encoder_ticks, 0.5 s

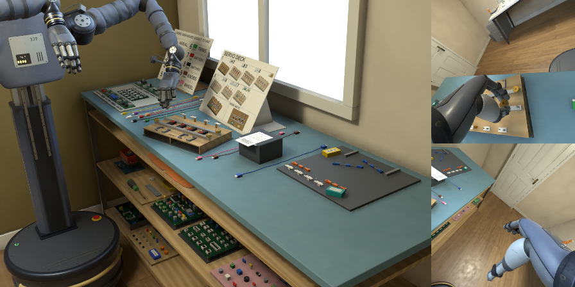R joints 113 8 -86 108 78 -96 99, 433 73 1169, 0 0 -100, 100 0 0, 96, tips 15 -12 123, 21 106 124, 4 106 125, -13 107 122, -28 104 102. L joints 44 111 -83 111 -37 37 92, 296 466 908, 0 0 -100, -63 78 0, 12, tips 15 -32 124, 24 -57 126, 6 -62 125, -10 -43 56, -22 -42 50. Torso joints 727. Base. Camera 2039 -331 1544, -79 47 -40, 52 85 -5
3335,2137,1071,3280,2931,952,3178,96,15,-12,123,21,106,124,4,106,125,-13,107,122,-28,104,102,2552,3307,1103,3313,1623,2467,3090,12,15,-32,124,24,-57,126,6,-62,125,-10,-43,56,-22,-42,50,727,0,0,2048

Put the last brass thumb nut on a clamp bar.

3335,2137,1071,3280,2931,952,3178,96,15,-12,123,21,106,124,4,106,125,-13,107,122,-28,104,102,2551,3307,1103,3313,1623,2467,3090,0,14,-46,120,23,-54,124,6,-53,121,-10,-43,56,-21,-42,50,727,-13,0,2048
